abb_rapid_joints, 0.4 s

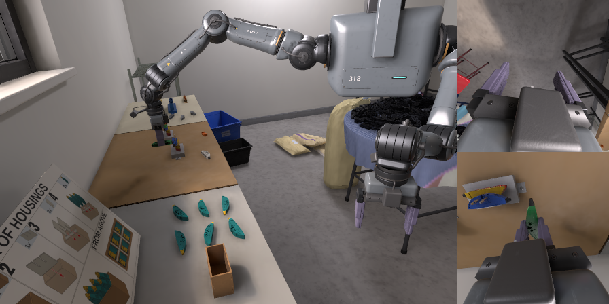R joints -7 114 -53 70 -35 41 -41, 203 -814 101, 1 0 -100, 85 53 1, 22. L joints 35 -15 -27 77 11 -114 20, 547 -20 73, 0 0 -100, 0 -100 0, 94. Torso joints 419. Base. Camera 1158 -165 532, -85 -31 -41, -31 95 -8
T_ROB_R: MoveAbsJ [-7.5,114.0,-52.9,70.2,-35.1,40.6,-40.6], vmax, fine, tool0;
T_ROB_R: g_MoveTo 22.1;
T_ROB_L: MoveAbsJ [35.1,-14.5,-27.3,76.6,11.4,-114.4,20.0], vmax, fine, tool0;
T_ROB_L: g_MoveTo 94.0;
Set_torso [419.3];
Set_base [0.0,0.0,0.0];

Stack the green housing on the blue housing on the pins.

T_ROB_R: MoveAbsJ [7.6,114.2,-61.2,71.7,-44.1,38.0,-14.9], vmax, fine, tool0;
T_ROB_R: g_MoveTo 18.1;
T_ROB_L: MoveAbsJ [35.1,-14.5,-27.4,76.7,11.4,-114.4,20.0], vmax, fine, tool0;
